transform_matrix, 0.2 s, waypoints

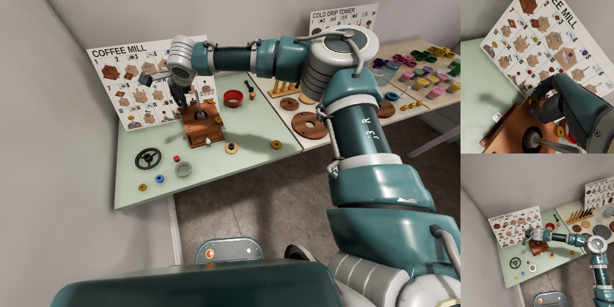R 606 142 129, -1 -1 -100, 87 50 -1, 17, tips 15 29 124, 25 61 126, 7 61 125, -11 43 56, -22 42 51. Base. Camera 124 -6 514, 54 -4 -84, -7 -100 0
matrix: -0.500 0.866 -0.005 0.606 0.866 0.500 -0.013 0.142 -0.009 -0.011 -1.000 0.129; gripper: 0.017; thumb: 0.015 0.029 0.124; index: 0.025 0.061 0.126; middle: 0.007 0.061 0.125; ring: -0.011 0.043 0.056; little: -0.022 0.042 0.051
base: 0.000 0.000 0.000

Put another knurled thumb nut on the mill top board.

matrix: -0.500 0.866 -0.005 0.606 0.866 0.500 -0.014 0.142 -0.009 -0.011 -1.000 0.125; gripper: 0.003; thumb: 0.016 0.041 0.121; index: 0.023 0.053 0.123; middle: 0.006 0.058 0.123; ring: -0.010 0.043 0.056; little: -0.021 0.041 0.051
